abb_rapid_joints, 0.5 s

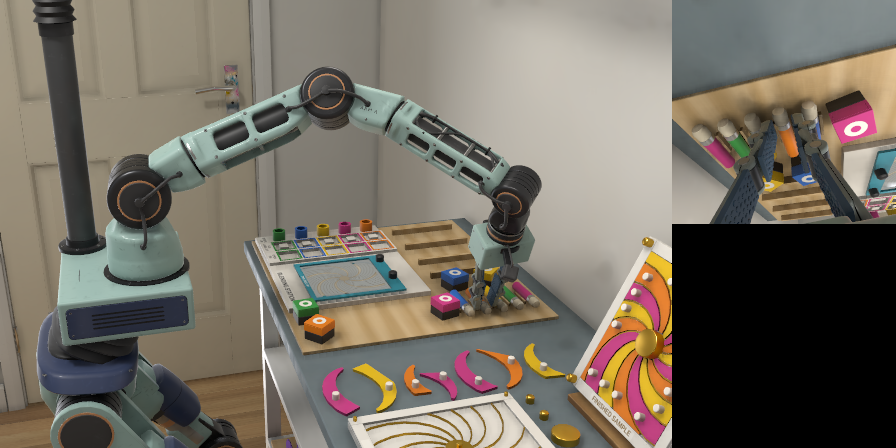R joints 3 61 -34 64 56 78 44, 645 -105 43, 6 42 -90, -100 0 -7, 22. Torso joints 304. Base. Camera -2 -1375 747, 25 90 -37, 96 -27 0
MoveAbsJ [3.3,61.4,-34.2,64.3,56.0,77.6,43.8], vmax, fine, tool0;
g_MoveTo 22.0;
Set_torso [304.4];
Set_base [0.0,0.0,0.0];

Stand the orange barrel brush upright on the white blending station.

MoveAbsJ [3.5,62.1,-33.9,64.1,56.2,76.9,43.6], vmax, fine, tool0;
g_MoveTo 14.0;
